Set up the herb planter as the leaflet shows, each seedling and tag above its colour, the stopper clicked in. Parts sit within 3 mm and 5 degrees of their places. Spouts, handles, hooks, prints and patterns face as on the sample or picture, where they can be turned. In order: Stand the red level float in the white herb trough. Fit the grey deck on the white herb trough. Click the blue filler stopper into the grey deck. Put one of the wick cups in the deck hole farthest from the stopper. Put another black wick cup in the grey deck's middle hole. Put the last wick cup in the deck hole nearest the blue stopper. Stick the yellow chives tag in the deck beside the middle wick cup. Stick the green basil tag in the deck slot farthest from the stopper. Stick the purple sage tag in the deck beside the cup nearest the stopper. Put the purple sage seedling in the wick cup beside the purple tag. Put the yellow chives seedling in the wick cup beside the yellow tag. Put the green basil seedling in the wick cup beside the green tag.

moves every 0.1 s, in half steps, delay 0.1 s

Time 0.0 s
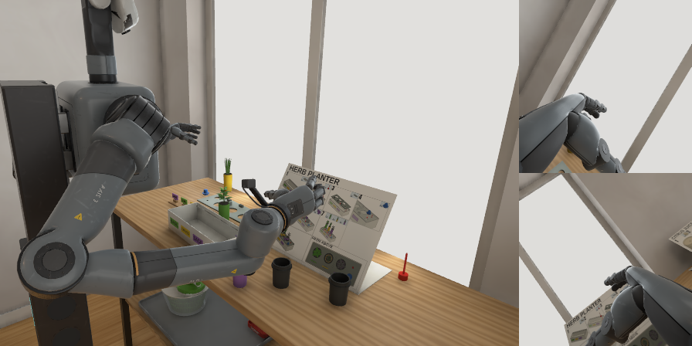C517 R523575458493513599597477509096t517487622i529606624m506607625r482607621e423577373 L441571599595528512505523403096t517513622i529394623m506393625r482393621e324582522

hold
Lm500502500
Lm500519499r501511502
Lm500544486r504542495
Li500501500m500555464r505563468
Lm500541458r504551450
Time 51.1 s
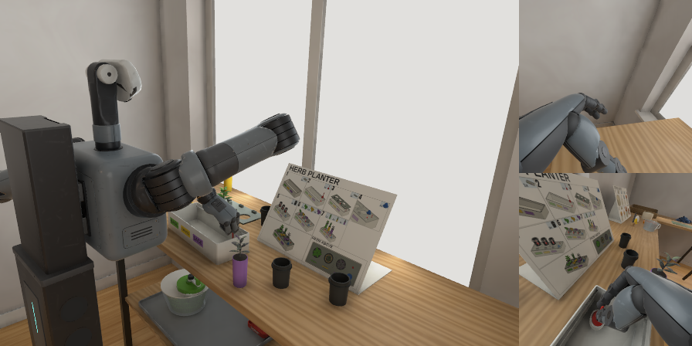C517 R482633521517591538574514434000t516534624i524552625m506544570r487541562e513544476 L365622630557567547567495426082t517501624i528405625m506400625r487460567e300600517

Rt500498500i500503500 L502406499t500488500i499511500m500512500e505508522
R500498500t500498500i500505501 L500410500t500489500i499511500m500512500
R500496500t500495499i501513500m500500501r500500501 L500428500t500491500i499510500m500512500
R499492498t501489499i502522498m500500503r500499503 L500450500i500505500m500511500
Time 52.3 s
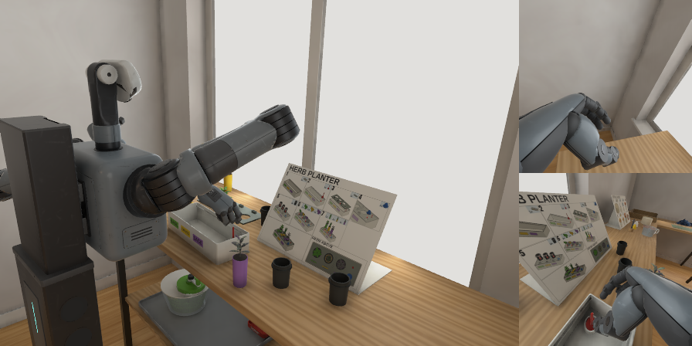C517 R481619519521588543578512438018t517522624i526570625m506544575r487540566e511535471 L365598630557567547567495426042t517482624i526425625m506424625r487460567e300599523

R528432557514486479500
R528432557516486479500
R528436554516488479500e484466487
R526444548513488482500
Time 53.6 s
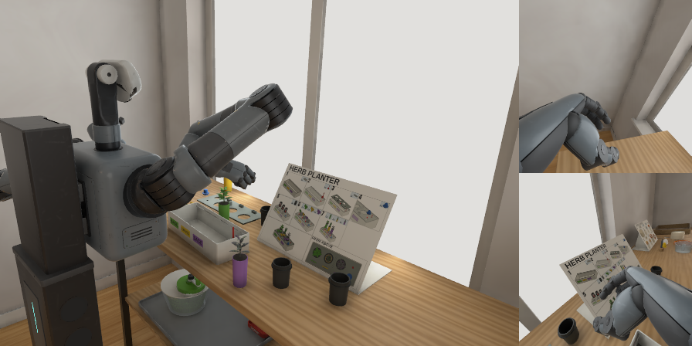C517 R491596539533571562589500453018t517522624i526570625m506544575r487540566e507526467 L365598630557567547567495426042t517482623i526424625m506424625r487460567e300599523

L508496519507504497500
L509494531511506494500
L517494540515508493500
L522492549519510492500e520532525
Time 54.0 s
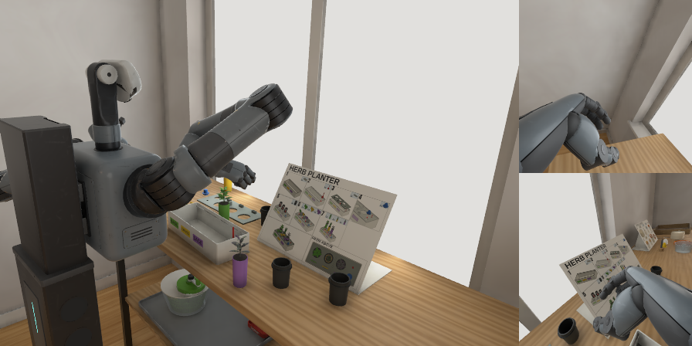C517 R491596539533571562589500454018t517522624i526570625m506544575r487540566e507526467 L367597635561562549564497423042t517482623i526424625m506424625r487460567e301601526

L528492554524512491500e527540530
L536490558527516491500e530540535
L549490561529518492500
L560490562533520494500
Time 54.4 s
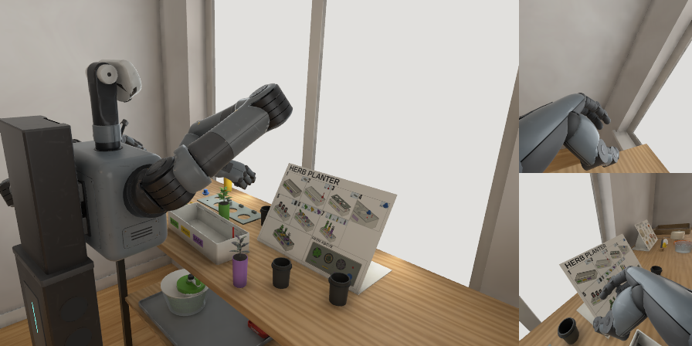C517 R491596539533571562589500454018t517522624i526570625m506544575r487540566e507526468 L375594647570549552556508418042t517483623i526424625m506424625r487460567e308609534

L576492559536524497500
L592492554538528500500e555538556
L610492545542532502500e561534559
L630494531545538505500e567530561
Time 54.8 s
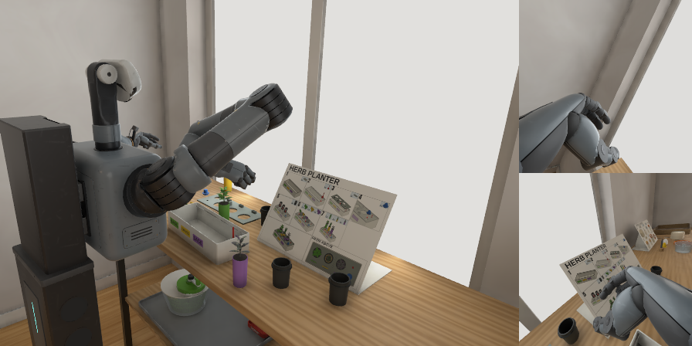C517 R491596539533571562589500453018t517522624i526570625m506544575r487540566e507526468 L393592659580535549540530413042t517483623i526424625m506424625r487460567e319617546

L648496514546542509500e576526565
L662496498548544515500e580518567
L675500477551550518500
L683506456552554523500e587498566
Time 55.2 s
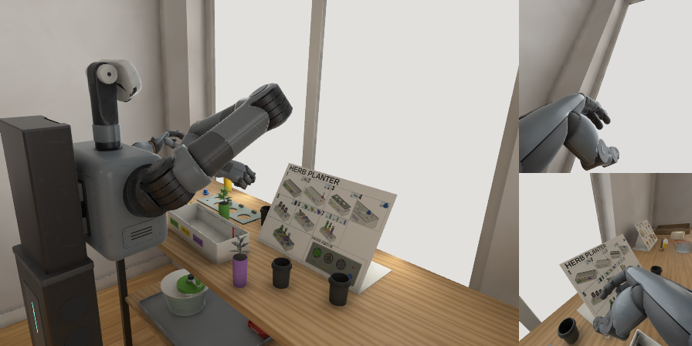C517 R491596539533571562589500453018t517522624i526570625m506544575r487540566e507526468 L425591661590528533510561422042t517483623i526424625m506424625r487460567e335621560

L680514437554558526500e590488564
L675526421554562529500e590478561
L660534409552564533500e588470558
L641542404552564535500e584460553
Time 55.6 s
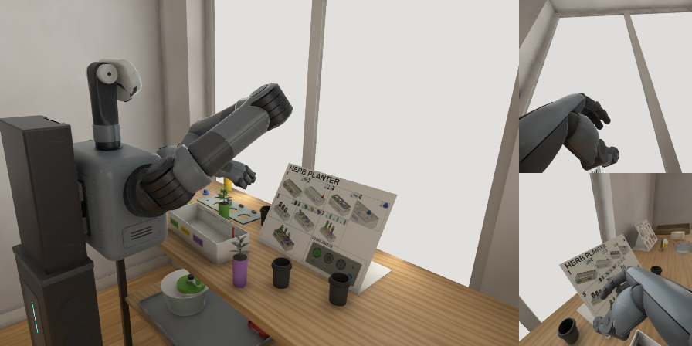C517 R491596539533571562588500453018t517522624i526570625m506544575r487540566e507526468 L463595645592538505468584456042t517483623i526424625m506424625r487460567e355617573

L615552404550564539500e582454547
L588558411548562541500e578448542
L561560423544560542500e573442536
L535556438541556544500e568440530
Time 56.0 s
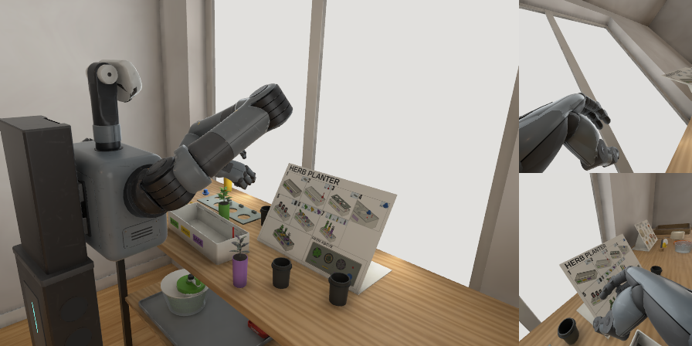C517 R491597539533571562588500453018t517522624i526570625m506544575r487540566e507526468 L485608625575564485436576509042t517483623i526424625m506424625r487460567e371606582

L512552454536550545500e563442524
L495544471532546546500
L480532485528540544500
L472520497524534540500
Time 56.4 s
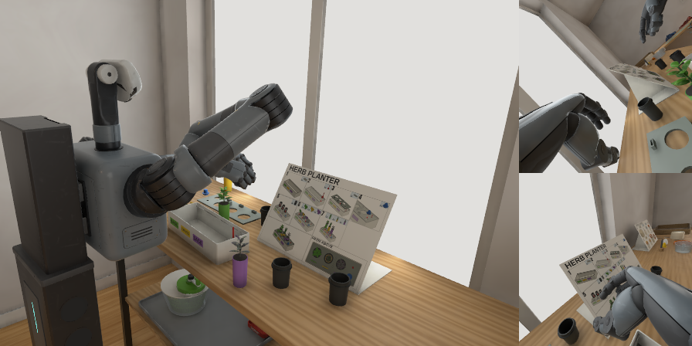C517 R491596539533571562588500453018t517522624i526570625m506544575r487540566e507526468 L486619617543589483427545551042t517483623i526424625m506424625r487460567e384594587

L465512505520528538500
L466504509516522533500
L468496511513516528500
L470494511512512524500
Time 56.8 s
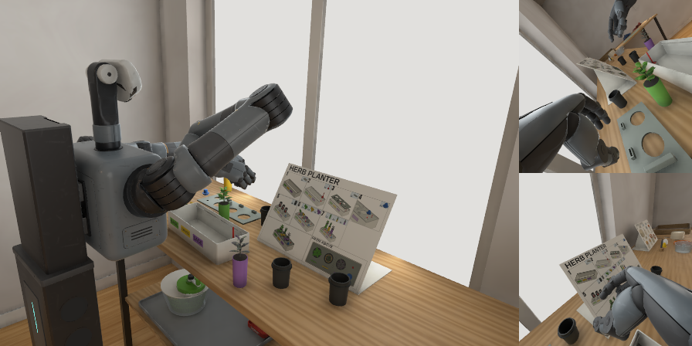C517 R491596539533571562589500453018t517522624i526570625m506544575r487540566e507526468 L477622619517598491431518570042t517483623i526424625m506424625r487460567e390584588

L478494510508508519500
L485494507504506512500
hold
L497498500
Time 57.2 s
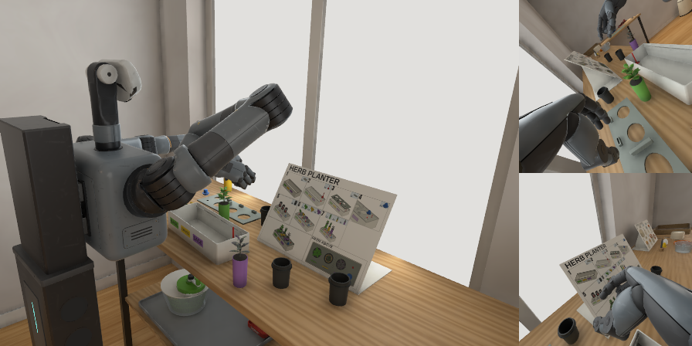C517 R491596539533571562589500453018t517522624i526570625m506544575r487540566e507526468 L473620621504600495433506574042t517483623i526424625m506424625r487460567e393581588

hold
L500500500
hold
R507496499 L502506499
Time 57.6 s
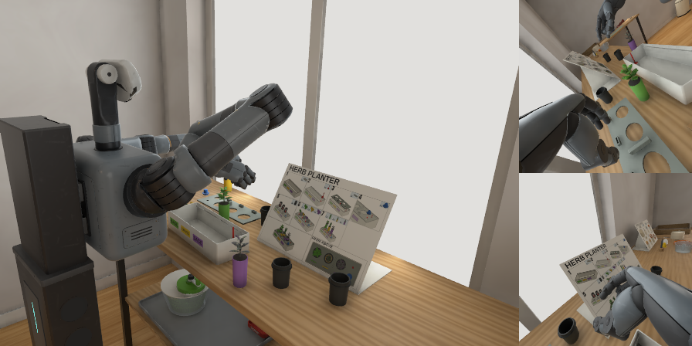C517 R491596539533571562589500453018t517522624i526570625m506544575r487540566e507526468 L472621621504600495433506574042t517483623i526424625m506424625r487460567e393581588

R522490495500502500500 L500518497501500502500
R539478491500504500500 L500534497
R557460488500506500500 L500548497
R569448483500506500500 L500550497
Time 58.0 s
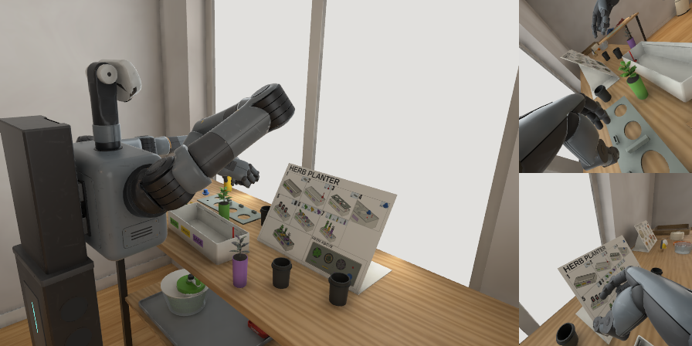C517 R497593538534571562588500452018t517522624i526570625m506544575r487540566e509525459 L472626620504600496433506574042t517483623i526424625m506424625r487460567e393584587

R574442484500506500500 L499542498501502502500
R574438484500506500500 L499526498
R576436483500506500500 L499512498
R574436484500506500500
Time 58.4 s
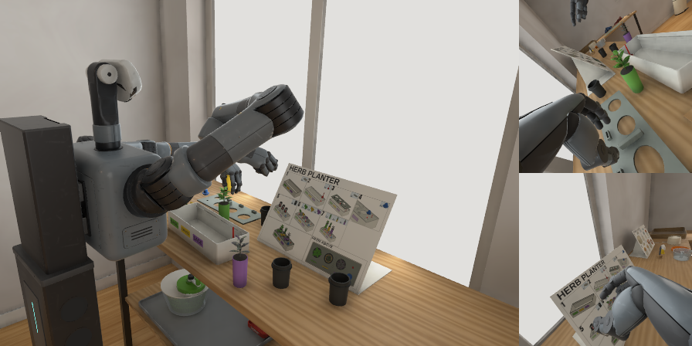C517 R513580535536571560586500448018t517522624i526570625m506544575r487540566e512525443 L472633620503600496434505575042t517483623i526424625m506424625r487460567e393586586

R576436485502506499500
R573440485502506499500
R571444483500506500500
R563454485500506500500e494500474
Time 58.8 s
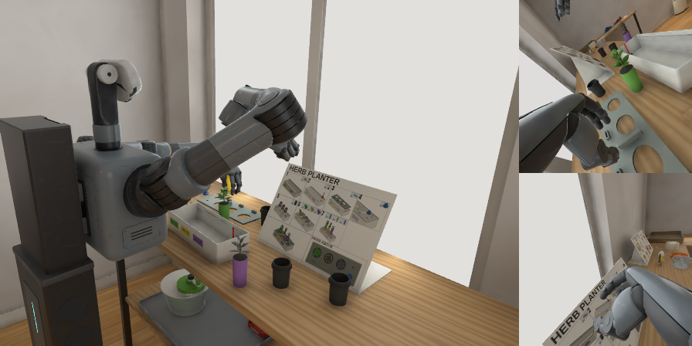C517 R529567531539571559583500445018t517522624i526570625m506544575r487540566e512527432 L472633620503600496434505575042t517483623i526424625m506424625r487460567e393586586

R548470490500506500500
R529484495 L500500500
R513494500
R503498500
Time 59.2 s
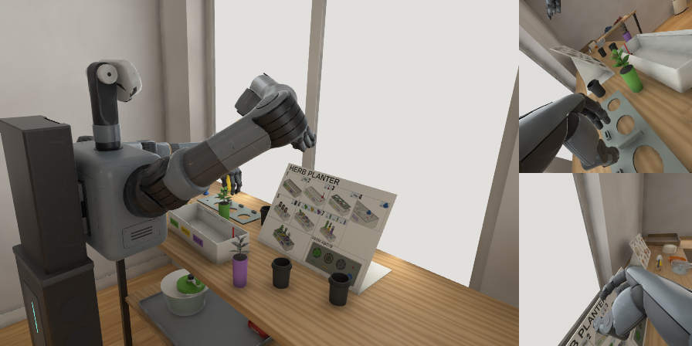C517 R538561529540571557582500442018t517522624i526570625m506544575r487540566e511527430 L472633620503600496434505575042t517483623i526424625m506424625r487460567e393586586

hold
R499500498
L499506498t500495500i499506500m500505500
L498522494497498500500
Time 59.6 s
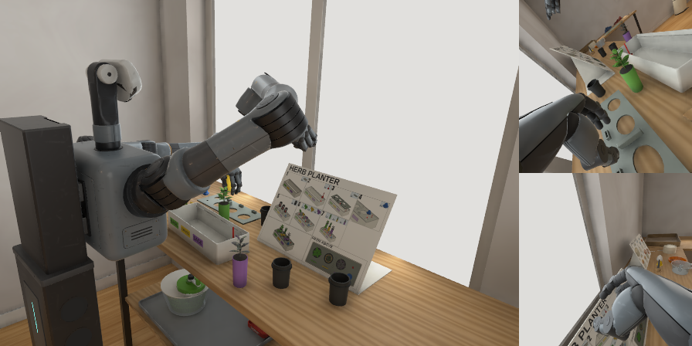C517 R538561529541571557582500442018t517522624i526570625m506544575r487540566e511527430 L472634620503600496434505575042t517482623i526425625m506424625r487460567e393586586

L495538491t500495500i499506500m500506500
L494548489t500496500i499506500m500506500
L494548489t500496500i499506500m500506500
L495544491t500496500i499506500m500506500
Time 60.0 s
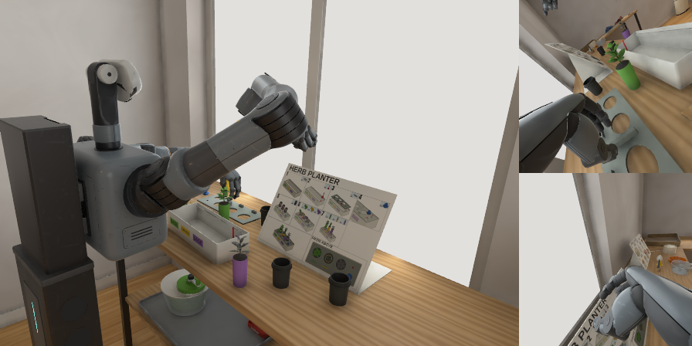C517 R538561529541571557582500442018t517522624i526570625m506544575r487540566e511527430 L471642618503600495433506574028t517476624i525433625m506432625r487460567e391591586

L497530493t500496500i499507500m500506500
L497514497t500496500i499507500m500506500
Lt500496500i499507500m500506500
Lt500495500i499507500m500506500
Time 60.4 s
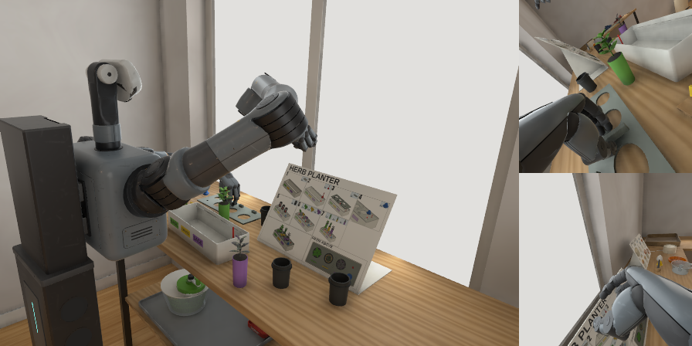C517 R538561529541571557581500442018t517522624i526570625m506544575r487540566e511527430 L471647617503600495433506574015t517472624i525441625m506439625r487460567e391593585

Lt500495500i499507499m500506499
Lt500495500m500506499
Lt500495499i500505499m500503499r500500499
L499500498t502481493i499511495m500507496r500500497
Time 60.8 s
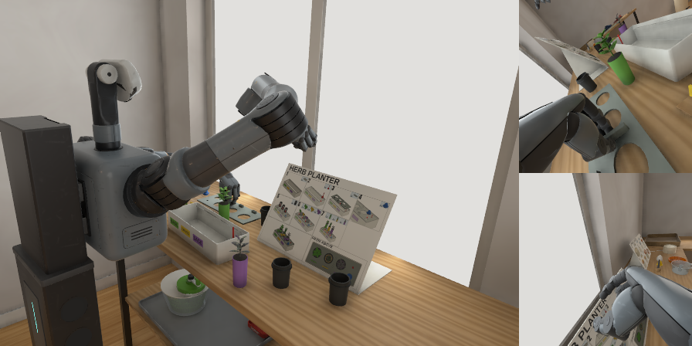C517 R538561529541571557581500442018t517522624i526570625m506544575r487540566e511527430 L471647617503600495433506574005t517468624i524447625m506446624r487460567e391593585

Lt504468485i499518491m500513492
L500500500t505464482i498520490m500515491r500500497
Li498521490m500516491r500500497
Li498522490r500500497
